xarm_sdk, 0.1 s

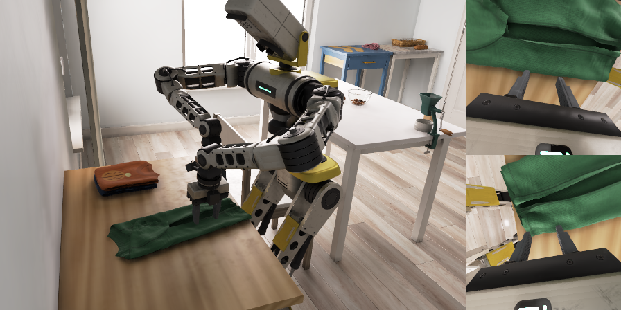R 271 -24 58, 0 24 -97, 100 1 0, 50. L 378 133 64, 0 -13 -99, -100 -1 0, 53. Base. Camera 793 1041 710, -44 -80 -41, -88 47 3
right.set_servo_cartesian([270.7, -23.7, 58.0, 179.9, -13.8, 90.9])
right.set_gripper_position(383)
left.set_servo_cartesian([377.8, 133.2, 64.2, -179.8, -7.2, -89.4])
left.set_gripper_position(412)
base.move(0.0, 0.0, 0.0)

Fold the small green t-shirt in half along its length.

right.set_servo_cartesian([261.6, -23.9, 60.6, 180.0, -20.3, 90.9])
left.set_servo_cartesian([346.1, 130.2, 69.0, -180.3, -13.3, -89.3])
left.set_gripper_position(381)
base.move(0.1, 0.0, 0.0)
